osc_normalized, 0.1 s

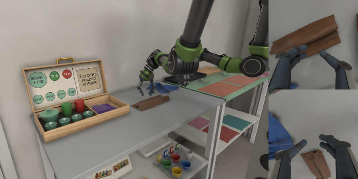R 492 -231 946, 0 0 -100, -96 26 0, 33, tips 0 -26 145, 12 24 147, -12 24 146. L 557 33 920, 0 -1 -100, 47 88 -1, 32, tips 0 25 145, 12 -24 146, -12 -24 146. Base. Camera -192 709 1290, 75 -58 -32, -61 -79 -1

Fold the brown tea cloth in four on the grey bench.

[0.010, 0.033, -0.007, 0.000, 0.001, 0.021, 0.48, 0.000, 0.000, 0.000, 0.000, 0.000, 0.000, 0.000, 0.000, 0.000, -0.008, 0.026, 0.007, 0.004, 0.009, -0.083, 0.48, 0.000, 0.000, 0.000, 0.000, 0.000, 0.000, 0.000, 0.000, 0.000, 0.000, 0.000, 0.000]
